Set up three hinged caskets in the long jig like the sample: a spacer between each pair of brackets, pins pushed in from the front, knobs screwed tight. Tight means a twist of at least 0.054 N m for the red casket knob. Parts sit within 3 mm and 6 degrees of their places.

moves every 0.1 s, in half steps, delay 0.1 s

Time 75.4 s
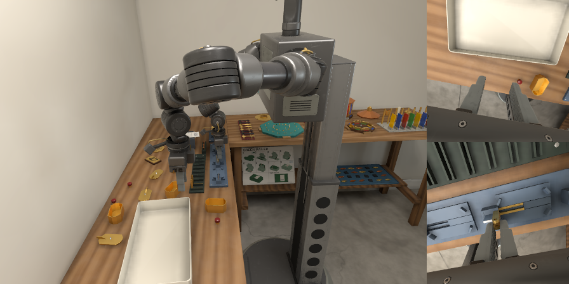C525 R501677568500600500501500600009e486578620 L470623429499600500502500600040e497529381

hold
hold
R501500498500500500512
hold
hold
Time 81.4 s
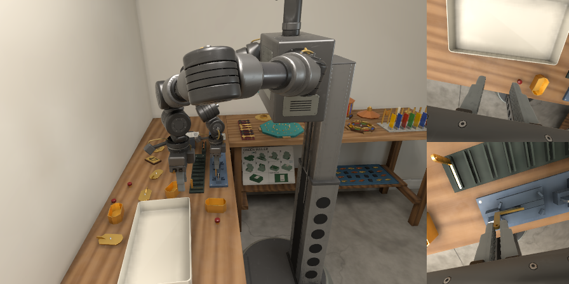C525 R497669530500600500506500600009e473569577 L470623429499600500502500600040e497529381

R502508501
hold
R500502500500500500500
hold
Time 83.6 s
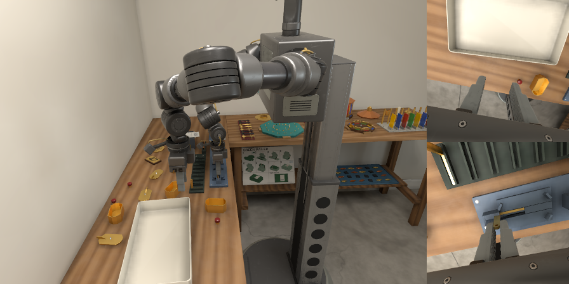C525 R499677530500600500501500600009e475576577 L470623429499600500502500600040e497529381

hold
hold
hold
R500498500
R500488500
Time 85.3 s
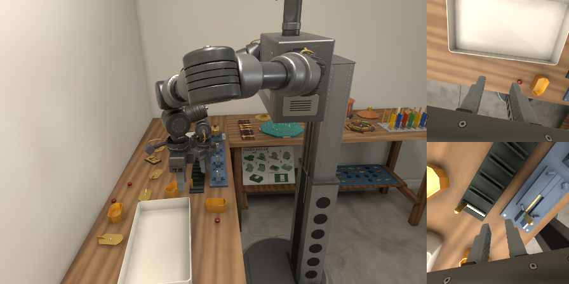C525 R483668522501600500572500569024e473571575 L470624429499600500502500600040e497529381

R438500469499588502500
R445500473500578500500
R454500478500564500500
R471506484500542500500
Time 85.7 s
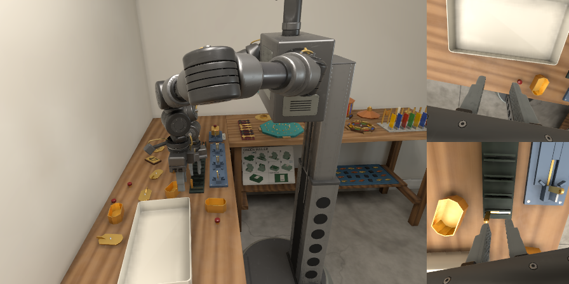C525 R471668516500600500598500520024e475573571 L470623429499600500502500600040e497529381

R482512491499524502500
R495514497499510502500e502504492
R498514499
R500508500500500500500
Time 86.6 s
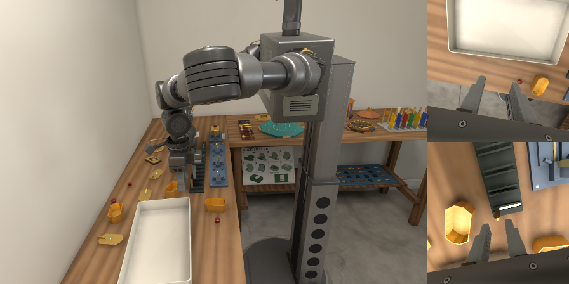C525 R467671514500600500600500500024e475575568 L470624429499600500502500600040e497529381

R501532502502502501500
R500536500
R500530500500500500476
R500518500
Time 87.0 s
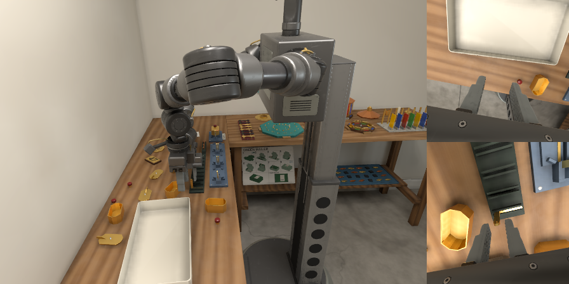C525 R467676514500600500600500499024e477578567 L470623429499600500502500600040e497529381

hold
R500502500
R500500500
R500492500
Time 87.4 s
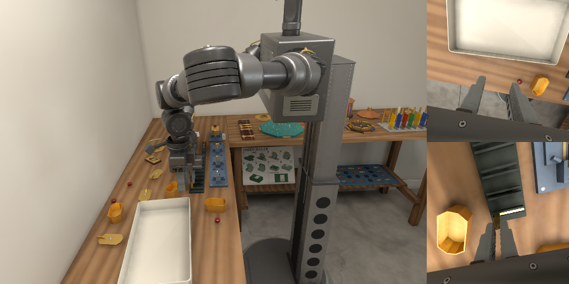C525 R467678514500600500600500499009e477580566 L470623429499600500502500600040e497529381

R500478500
R502446501500498500500
R507420504500490500500
R522414510500472500500e477434519
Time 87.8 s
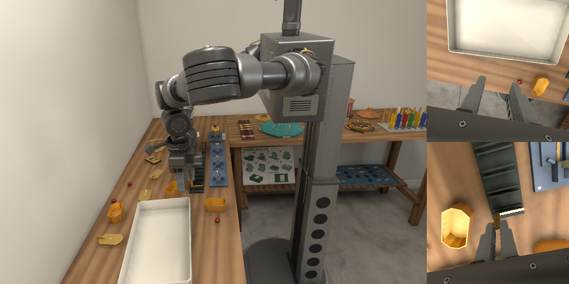C525 R467674514500600500600500500009e476578568 L470624429500600500502500600040e497529381

R539432518500452500500e477424517
R553458526500432500500
R562482531501418498500
R570496535501412498500
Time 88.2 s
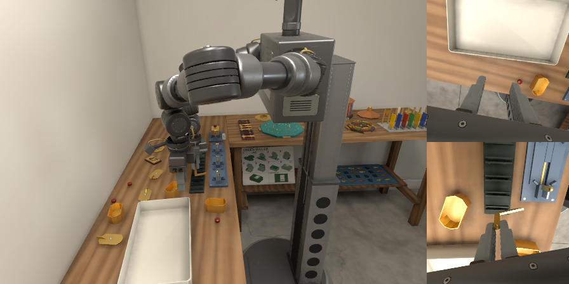C525 R475660518499600500594501533009e472565571 L470624429500600500502500600040e497529381

R570500533501410498500
R570500535500410500500
R570500533500410500500
R572500533500410500500
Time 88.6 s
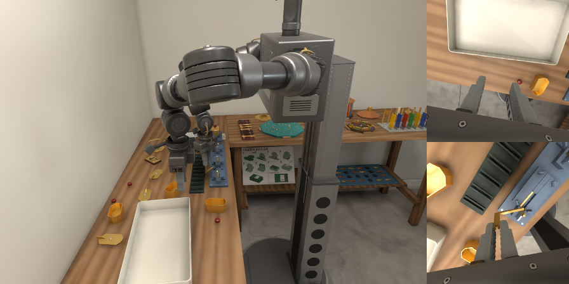C525 R488660524500600500560500580009e472563575 L470623429500600500502500600040e497529381

R569502530501414498500
R557510527502426499500
R542520521500444500500
R528540513500466500500
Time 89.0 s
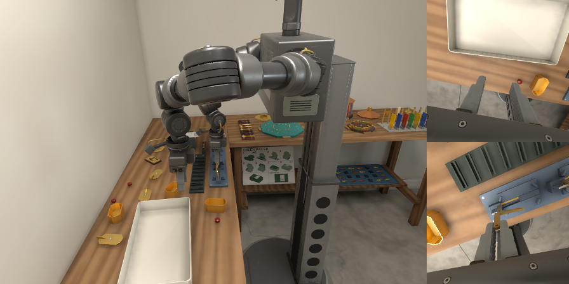C525 R500661530500600500512500599009e472563576 L470623429499600500502500600040e497529381

R513552507500484500500
R503548503
R500532500500498500500
R500514500
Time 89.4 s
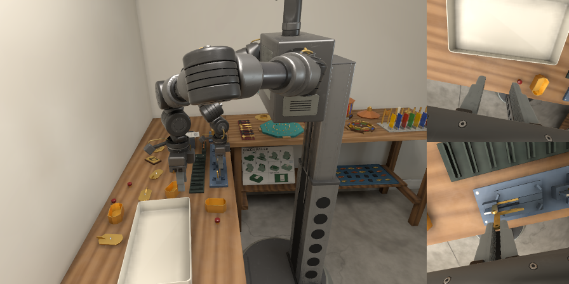C525 R502669531500600500501500600009e473570576 L470623429499600500502500600040e497529381

hold
hold
R500500500
R498502499499502502500
R496504501
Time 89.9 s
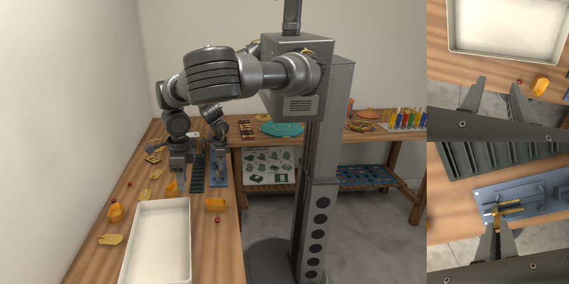C525 R502671531500600500500500600009e474572576 L470623429499600500502500600040e497529381

R496508501
R498510501
R501512498
R501512498
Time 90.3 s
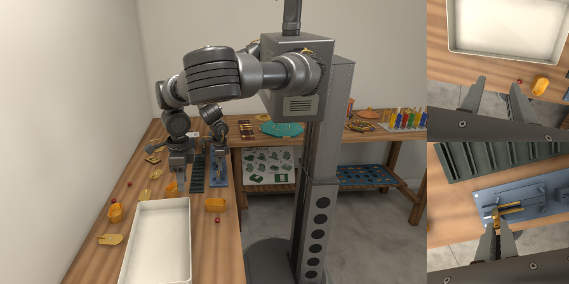C525 R501673531499600500501500600009e474573577 L470623429499600500502500600040e497529381

R501512496
R501512498
R502512499
R502512501
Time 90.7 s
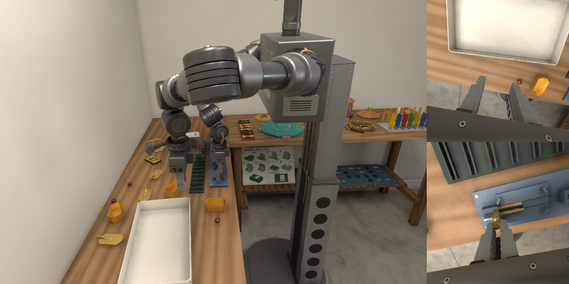C525 R501675530499600500501500600009e475575576 L470624429499600500502500600040e497529381

R502512501
R502512501
hold
hold
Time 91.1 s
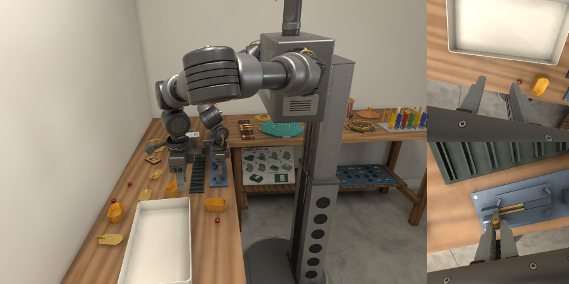C525 R501677530499600500501500600009e475577576 L470624429500600500502500600040e497529381

R502502501
hold
hold
R500500500500500500500
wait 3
R500500500500500500512
hold
hold
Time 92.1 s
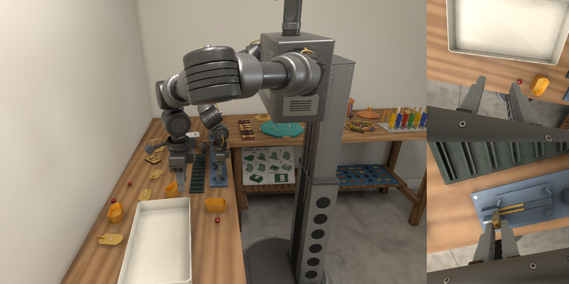C525 R501677530499600500501500600011e475577576 L470623429499600500502500600040e497529381

hold
R500496500 L501502502500500500530
R502486501 L504506507
R499466502 L512518524501502498500
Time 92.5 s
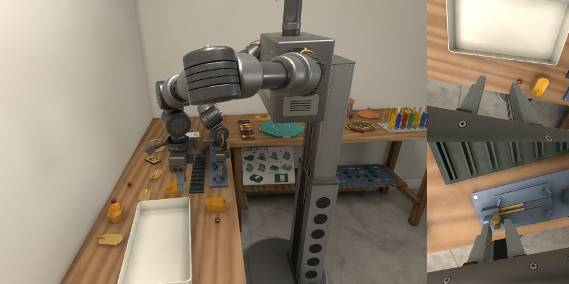C525 R501677530499600500501500600021e475577576 L470624430499600500502500600040e497529381

R499434504 L525540548501504498500
R494408517 L539564574500506500500
R483398543 L549582597500508500500
R468404574501500498519 L556592612500510500500
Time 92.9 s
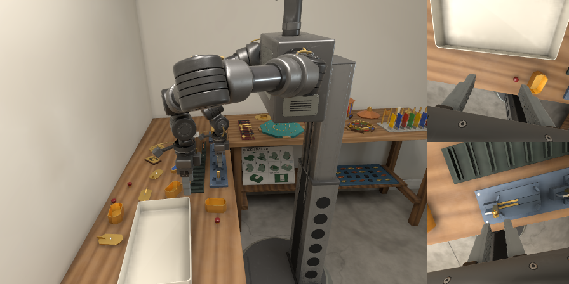C525 R501667531499600500501500600021e473569577 L474630437500600500504500600070e492533386

R456418604e498410619 L557594616500510500500e426578611
R447426625 L559596616500510500500e433586621
R446432635 L559596615500510500500e446594629
R446432635 L558596610500510500500e461600628
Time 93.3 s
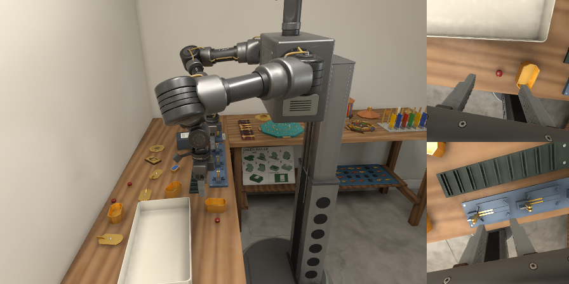C525 R492648551499600500501500600040e472552597 L486650460501600500511500599070e478548406

R447430633 L554592603502508501500e477596622
R446430630 L546588584502508501500
R445430632 L532584558
R446434629 L519574532
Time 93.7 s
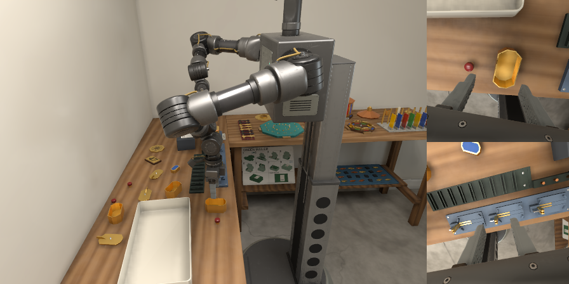C525 R482635576499600500501500600040e483538627 L495668479501600500516500599070e472566429

R451440616 L507554512
R462452591 L501532502
R477468558e537476532
R488484530
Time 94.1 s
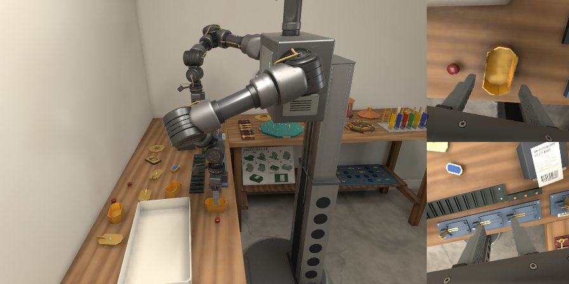C525 R474625597499600499501501600040e499531645 L497677482501600500517500599070e474576433

R493494511
hold
hold
hold
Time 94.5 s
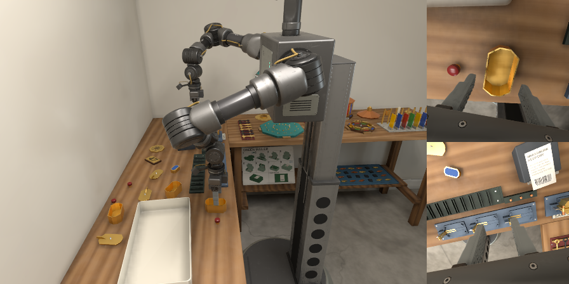C525 R472624599500600500501500600040e501529647 L497677481500600500517500599070e475576433

R502500501 L501500502500498500500
L499502502500496500500
L499514502500494500500
L498526501500492500500
L499542502
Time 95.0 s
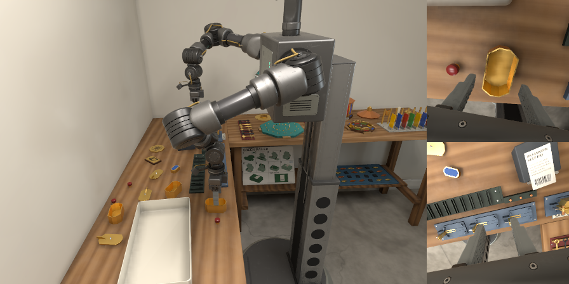C525 R473624599499600500501500600040e501529647 L497678482500600500515500599070e475577433

L499548502
L500540500
L500526500499500502460
L501510498499500502460
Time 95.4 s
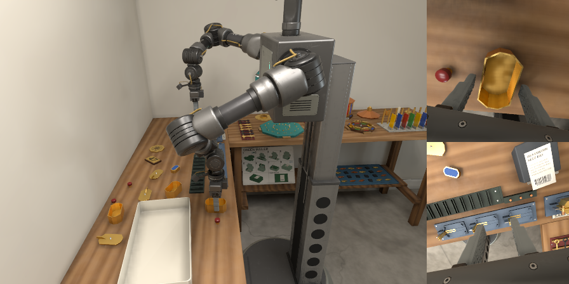C525 R473624599499600500501500600040e501529647 L497686482501600500512500599070e477582434

L502504501500500500460
L500500500500500500460
L500498500500500500490
L500488500500500500490
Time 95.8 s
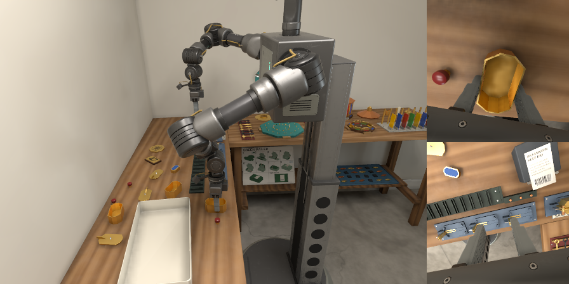C525 R473624599499600500501500600040e501529647 L497687482500600500512500599051e478584434

L500476500500502500490
L494462498500504500500
L487450495500510500500e482454497
L470436488500524500500
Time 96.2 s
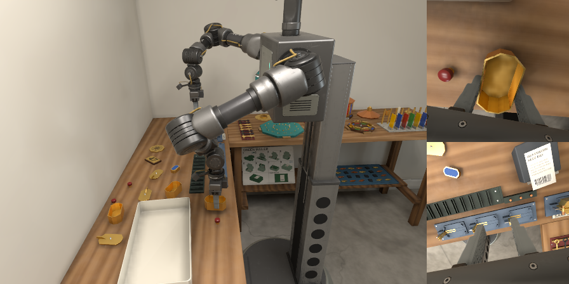C525 R472624599500600500501500600040e501529647 L496683482500600500514500599051e477581434

L454426480500540500500
L441420472500550500500
L439422472500550500500
L456442480500538500500
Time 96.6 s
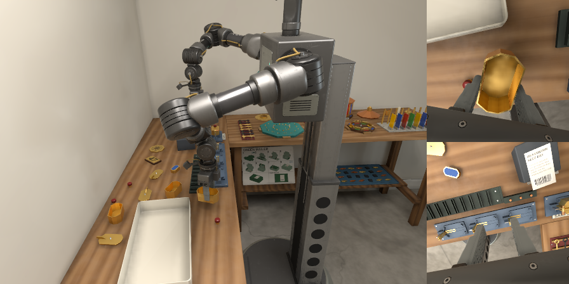C525 R472624599500600500501500600040e501529647 L489671479500600500534500594051e473568430

L474464489500524500500
L491486496
L496494499
hold
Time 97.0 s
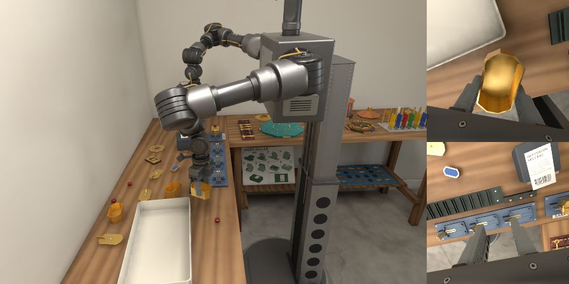C525 R473624599499600500501500600040e501529647 L483663476500600500551500586051e472559426

hold
hold
B500500495
B500500487
B500500476
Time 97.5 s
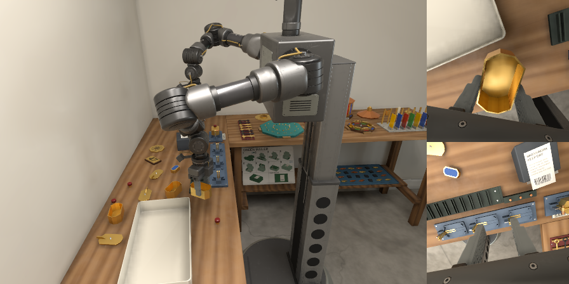C525 R473624600500600500502500600040e501529647 L482663476500600500552500586051e472559427

R501500504500502500500 B500500467
L501498504 B500500458
B500500449
R504500501 L499498502500502500500 B500500441
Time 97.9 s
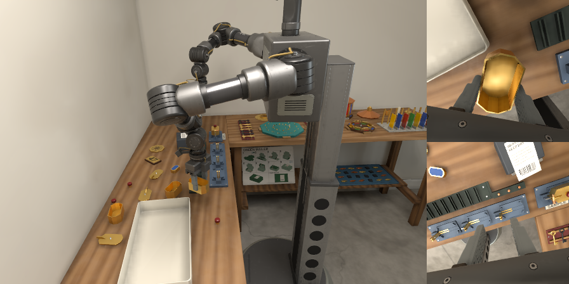C525 R480624609500600500510500599040e513529653 L479663485500600500558500581051e465559436

L499498502 B500500434
B500500429
B500500423
B500500419
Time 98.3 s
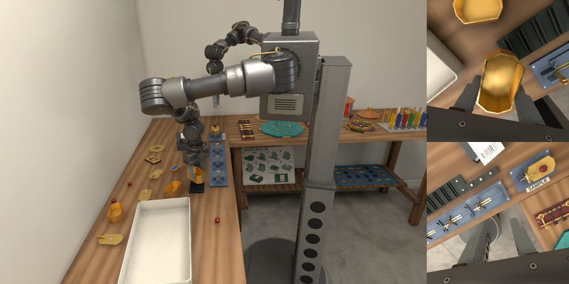C525 R500624626500600500528500596040e540529664 L476663504500600500573500568051e453559459

R502498501 B500500415
B500500415
B500500414
B500500414
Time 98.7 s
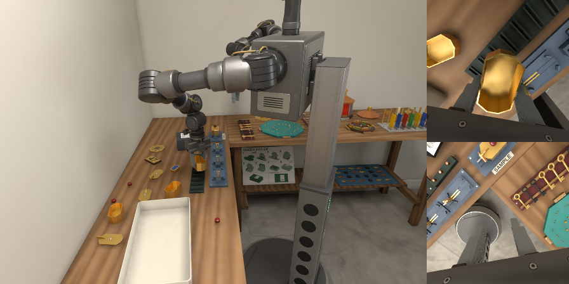C525 R529624642500600500550500586040e577529669 L477663529500600500587500549051e443559491

B500500415
B500500419
B500500423
B500500428
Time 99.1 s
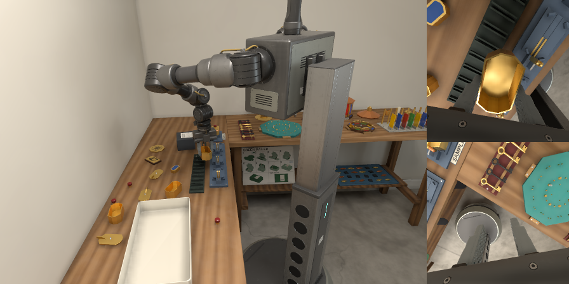C525 R565624651500600500572500570040e615529665 L485663557500600500597500524051e442559525

B500500434
B500500440
B500500449
R498500499 B500500457
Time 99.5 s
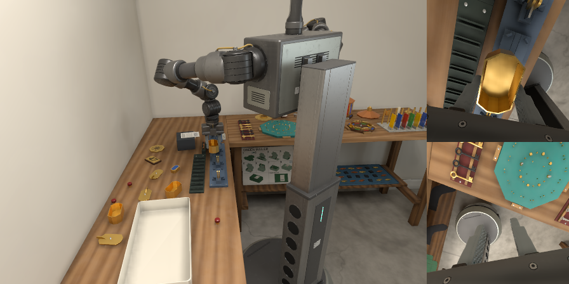C525 R589624652500600500582500557040e643529656 L494663572500600500600500508051e447559552

L499498498 B500500466
R496500499 B500500475
B500500485
R496498499 L497500497
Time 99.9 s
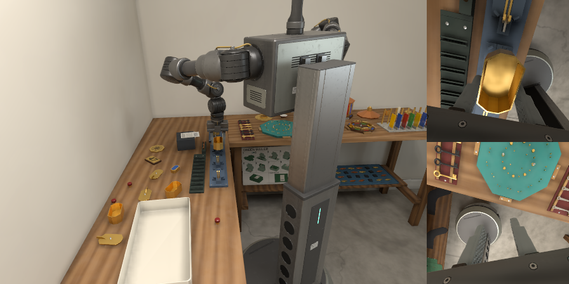C525 R603624650500600500588500548040e658529649 L500663581500600500600500498051e452559565

hold
L499500498500498500500
L500498500
hold
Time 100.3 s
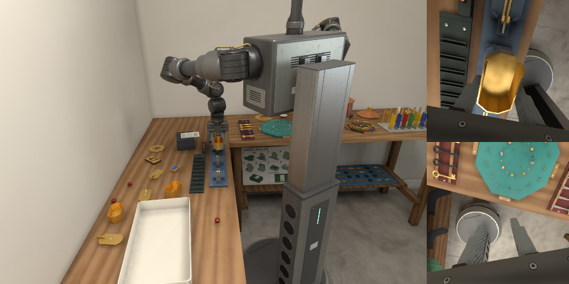C525 R604623650500600500588500547040e659529648 L500663581500600500600500497051e452559566

hold
L497516495
L494536492500498500500
L491564487500496500500
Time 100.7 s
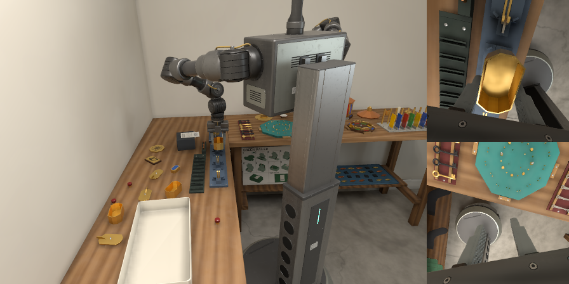C525 R604623650500600500588500547040e659529648 L500665581500600500600500497051e452560566

L490574489
L494562490502498501500
L497536497502498501500
L500514500
